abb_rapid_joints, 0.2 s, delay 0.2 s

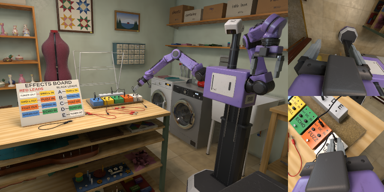R joints 158 50 -48 81 48 -15 -68, 413 -786 975, 53 -40 -74, -60 -80 0, 11. L joints 170 -20 -47 93 59 -115 -6, 383 394 1303, 0 0 -100, 0 -100 0, 94. Torso joints 774. Base. Camera 1305 856 1413, -50 -82 -26, -86 51 3
T_ROB_R: MoveAbsJ [157.5,50.4,-48.0,80.5,48.1,-15.0,-67.9], vmax, fine, tool0;
T_ROB_R: g_MoveTo 10.7;
T_ROB_L: MoveAbsJ [169.7,-19.8,-46.7,93.1,59.4,-115.4,-6.4], vmax, fine, tool0;
T_ROB_L: g_MoveTo 94.0;
Set_torso [773.8];
Set_base [0.0,0.0,0.0];

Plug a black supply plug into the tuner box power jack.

T_ROB_R: MoveAbsJ [156.5,54.8,-45.8,78.4,46.7,-12.9,-70.3], vmax, fine, tool0;
T_ROB_R: g_MoveTo 0.0;
T_ROB_L: MoveAbsJ [169.7,-19.8,-46.7,93.1,59.4,-115.3,-6.4], vmax, fine, tool0;
